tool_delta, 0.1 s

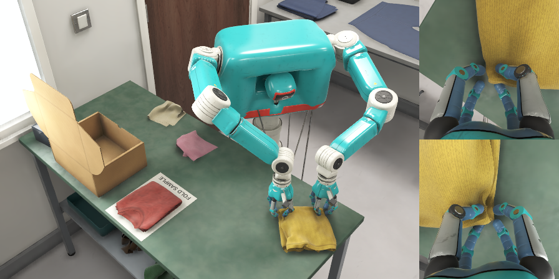R 205 1239 1081, 0 99 -11, -73 7 67, 25, tips 0 -20 124, 18 0 124, 0 18 124, -20 0 124. L 353 1240 1087, 0 99 -12, -68 -9 -73, 29, tips 0 22 124, 18 0 124, 0 -20 123, -21 0 124. Base. Camera 1257, -2 64 76, 100 3 0

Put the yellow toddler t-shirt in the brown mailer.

R497500502499500500492t500501499i494500499m500494499r507500499 L497500502502499500496t500500500i494500499m500505499r507500499 B500500500
